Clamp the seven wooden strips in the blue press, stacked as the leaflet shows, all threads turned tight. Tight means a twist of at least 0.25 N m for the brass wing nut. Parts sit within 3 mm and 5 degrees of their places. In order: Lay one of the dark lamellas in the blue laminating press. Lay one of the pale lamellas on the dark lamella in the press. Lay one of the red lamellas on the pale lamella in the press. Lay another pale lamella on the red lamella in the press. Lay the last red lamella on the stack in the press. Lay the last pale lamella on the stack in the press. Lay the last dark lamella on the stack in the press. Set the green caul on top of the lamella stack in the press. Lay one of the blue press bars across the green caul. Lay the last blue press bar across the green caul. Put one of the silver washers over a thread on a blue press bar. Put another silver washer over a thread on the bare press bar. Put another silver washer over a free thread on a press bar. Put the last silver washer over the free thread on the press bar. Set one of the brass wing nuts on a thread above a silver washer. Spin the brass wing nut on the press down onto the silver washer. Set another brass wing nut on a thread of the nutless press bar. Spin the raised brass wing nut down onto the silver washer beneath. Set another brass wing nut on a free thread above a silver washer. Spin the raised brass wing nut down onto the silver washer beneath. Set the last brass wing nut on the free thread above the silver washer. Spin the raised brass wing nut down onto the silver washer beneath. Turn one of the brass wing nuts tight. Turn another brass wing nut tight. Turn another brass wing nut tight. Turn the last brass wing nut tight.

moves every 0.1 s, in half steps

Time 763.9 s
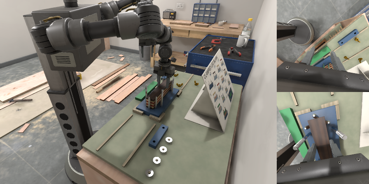C533 R534626456501600500584500446044e508528408 L513601514500600500600500507053e514508570

R498502499499500502511
hold
hold
hold
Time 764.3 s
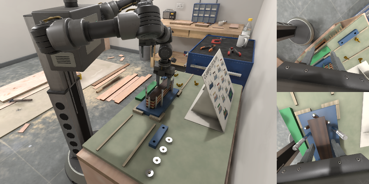C533 R534626456500600500584500446055e508529408 L513601514500600500600500507053e514508570

R500494500 L500502496500502500500
R500466496 L496512472500512500500
R497436486500500500488 L495524444500524500500
R494420457 L492536413500536500500
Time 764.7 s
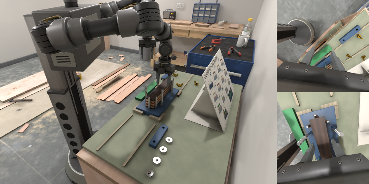C533 R534620455500600500584500446055e507524406 L513603509500600500600500499053e517510564

R485424425 L490544392500542500500
R480440395500500500500 L488552385500546500500e532538375
R479460377 L490558388500546500500e523542375
R477482370 L490568397498544499500e514550385
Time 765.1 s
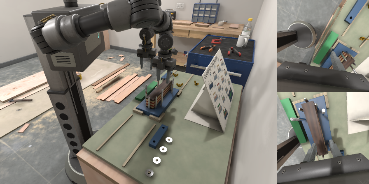C533 R531608437501600500584500446043e502514388 L511613487500600501595501469053e523517540

R478498368 L491576406498540499500
R477512370499498502500e456498391 L494584429498532499500
R479520371e453504397 L497584449498522499500
R478532372e451514402 L499568476
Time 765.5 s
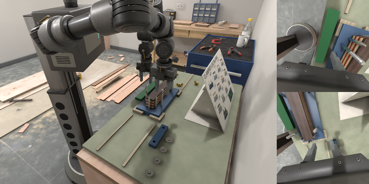C533 R526609410500600500585500447043e494514365 L510629472499600500585501448053e524530523

R479542377 L499544491498504499500
R479556381 L500522500
R482566391
R486580412
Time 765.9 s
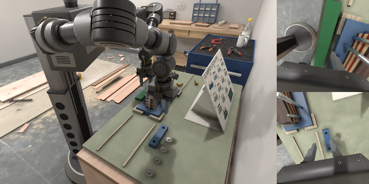C533 R522620387500600500585500447043e484521348 L509635470500600500584500446053e524535521

R490586433
R495572464e489562474 L501500503
R499548487e496546488
R500524500
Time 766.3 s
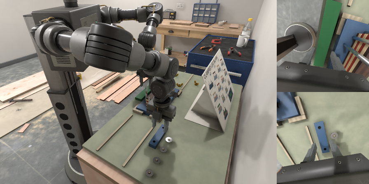C533 R521634377499600500585501447043e482532343 L510635471500600500584500447053e524535521

hold
hold
hold
hold
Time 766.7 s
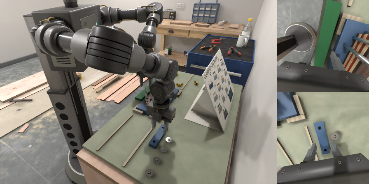C533 R521635377500600500585500447043e482533343 L509635471500600500584500446053e524535521

R499510502 L500510500
R497522503 L500522500503500499500
R497532503 L500532500
R500534500501502498500 L500534500
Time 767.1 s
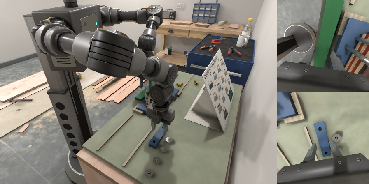C533 R521639378500600500585500447043e483535344 L510640471500600501584500446053e524537520

R501534498 L499530502
R500528500 L499526502
R499516502 L500516500
R500508500 L500510500
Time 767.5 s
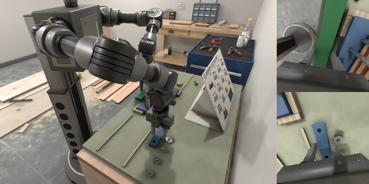C533 R521644378500600500584500446043e483539344 L510644471500600501585500447053e524542519

hold
hold
hold
R499500502500500500460 L499500502500500500460
R499500502500500500460 L499500502500500500460
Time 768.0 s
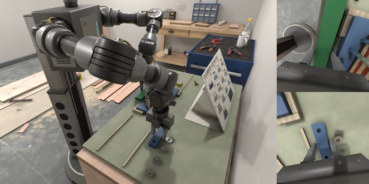C533 R521645378501600500584500446043e483539344 L510645471500600501584500447053e524542519

R499500502500500500460 L500500500500500500460
R500500500500500500466
L500500500500500500490
L500500500500500500490
L500500500500500500490
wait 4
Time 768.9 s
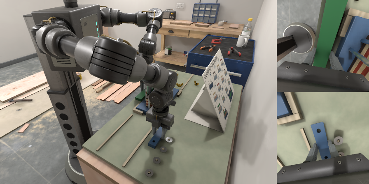C533 R521645378501600500584500446034e484539344 L510645471500600501585500447045e524542519

L500470500
L498438499e500446504
L493404491498502499500e497420503
L489388480e491408496
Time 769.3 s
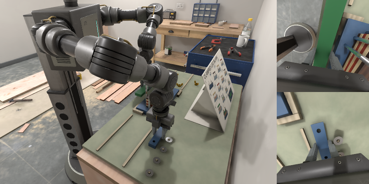C533 R521645378501600500584500446034e484539344 L509634470500600500584500446045e524533520

L494374472
L507368462
L524380447
L543400431
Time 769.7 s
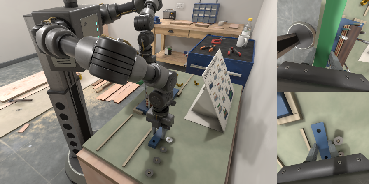C533 R521645378501600500584500446034e484540344 L510609463500600500584500446045e520515518

L563440415
L575478405
L563522420
L544552440
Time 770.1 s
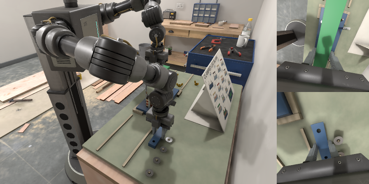C533 R521645378500600500584500446034e484539344 L523603446499600500584501446045e515513503

L522562468499498497500e495542459
L507554488
L501532498
hold
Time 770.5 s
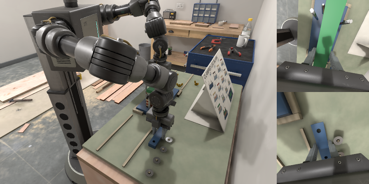C533 R521645378501600500584500446034e484539344 L525613441500600500584500446045e515520498

hold
hold
L499508502
L498518504502500501500
L498524504
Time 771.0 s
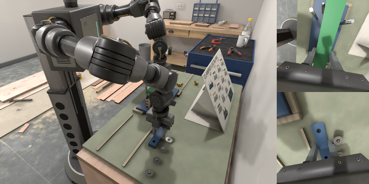C533 R521645378501600500584500446034e484539344 L525615441500600500584500446045e515522498

L499524502
L500520500
L499518502
L500514500
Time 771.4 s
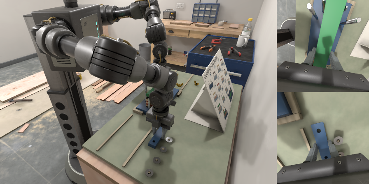C533 R521645378501600500584500446034e484539344 L525620442500600500584500446045e515525497

L500510500
L498506499
hold
hold
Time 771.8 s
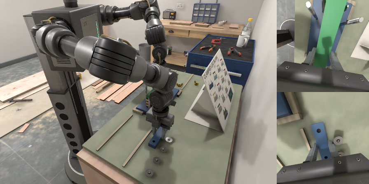C533 R521645378501600500584500446034e484539344 L525621442501600502584500446045e515526496

hold
L500502500497500501511
hold
hold
hold
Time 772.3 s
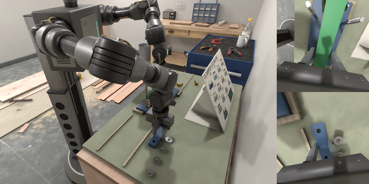C533 R521645378501600500584500446034e484539344 L525621442500600501584500446056e515526496

R500484500 L499482502
R500458500 L500450504
R501424509500506500500 L506424522500500500488
R498398525500518500500 L515416549
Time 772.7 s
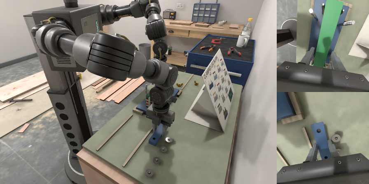C533 R521638378501600500584500445034e482535343 L526614443500600500584500446056e516521499

R497384549500538500500e503430514 L523428583e515440584
R497384572499558502500 L534450609e519450607
R497390592499574502500 L539474626499500502500e520468616
R496400604499584502500e530436558 L542492631
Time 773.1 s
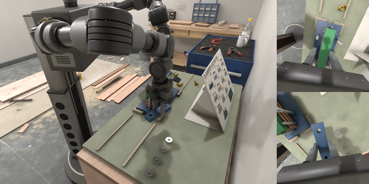C533 R520616390501600500559500419034e484522348 L532603462500600500584500446044e519511519

R496408611500592500500e534430574 L540504631
R496418617500598500500e533424585 L539514628
R494434616502598501500e530434590 L537524625
R494452616502598501500e533456593 L537530625
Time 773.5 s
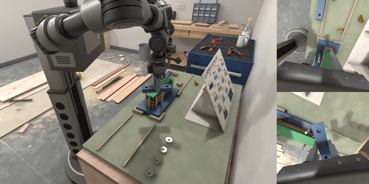C533 R519599413501600500498500400034e490508363 L540605488500600500584500446044e521511542

R496482604502588501500e536488582 L538538624
R497516583500570500500e537518567 L537546621
R498540553500546500500e531532545 L537556616
R498544525502524501500e521534524 L534566607
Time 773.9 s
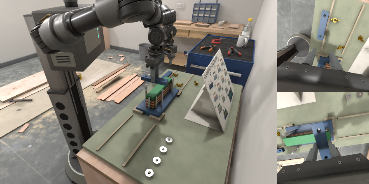C533 R519601430500600499450500413034e498509377 L548614512500600500584500446044e520516560

R500532506502510501500 L527578593
R498514499 L521588571
R498504499 L513584547e503568525
L506562522e503556514
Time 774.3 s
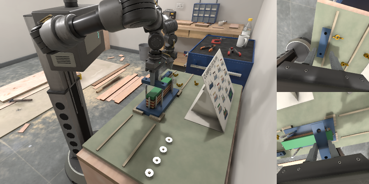C533 R519605431500600500446500416034e499513378 L552631528499600500584501446044e520528568

R500498500 L502536505e502534505
Le500516504
L499502497
hold
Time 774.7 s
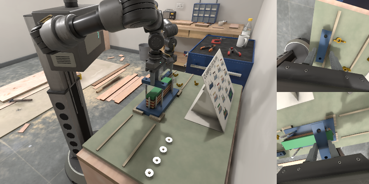C533 R519605431500600500446500416034e499513378 L553635528500600500584500446044e520533569

hold
hold
R501510503 L497510501
R501520503 L497520501
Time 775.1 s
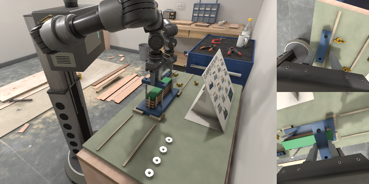C533 R519605431500600500446500416034e499513378 L553635528500600500584500446044e520534569

R499522502 L498530499500498500500
R500516500 L501532498
R500520500 L500530500
R500528500 L500524500
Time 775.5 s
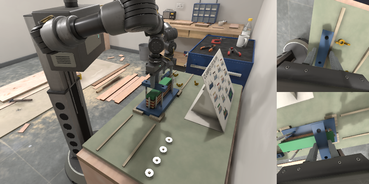C533 R519610431500600500446500416034e500516378 L552642528500600500585500447044e521538568

R498532499 L500516500
R498530499 L498510499
R500522500
R500514500
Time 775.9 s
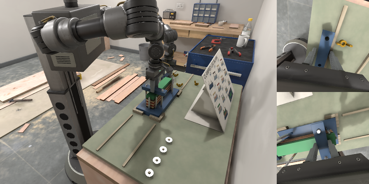C533 R519616431500600500446500416034e502521379 L552645528500600500585500447044e521540568

hold
hold
L500500500500500500460
L500500500500500500460
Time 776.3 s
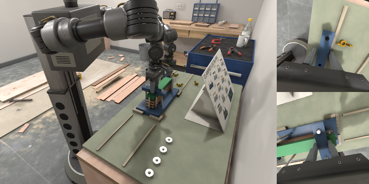C533 R519617431500600500446500416034e502521379 L552644528500600500585500447044e521540568

L500500500500500500460
L500500500501500498463
hold
hold
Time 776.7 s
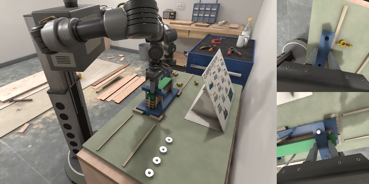C533 R519617431500600500446500416034e502521379 L552645528500600500585500447034e521540568

L500500500500500500500
hold
hold
R500500500500500500510
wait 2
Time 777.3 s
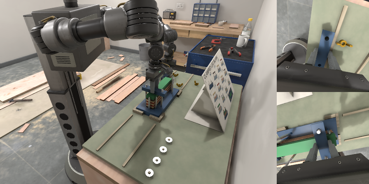C533 R519617431500600500446500416040e502521379 L552645528500600500585500447034e521540568

hold
R498496499 L500494500
R498470499 L500472500
R499442493500502500496 L499442497500502500500e496454505
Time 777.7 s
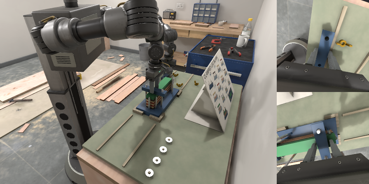C533 R519615431500600500446500416044e501520379 L553643528500600500585500447034e521539568

R501426470500506500500e475444472 L495412485500510500500
R502432442500512500500e466448452 L491392468500522500500
R505452409500518500500 L489386442500538500500
R507478382500524500500 L485392420500552500500
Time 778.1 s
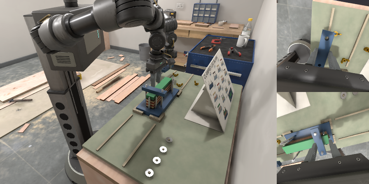C533 R520602421500600500440500420040e495511370 L551624523501600500576499435034e520524567

R508502369500526500500 L481402404502562501500
R509518367500526500500 L480410395502570501500
R507530371500526500500e452524422 L478420390499576502500
R507538376500526500500e454528432 L477428387499580502500
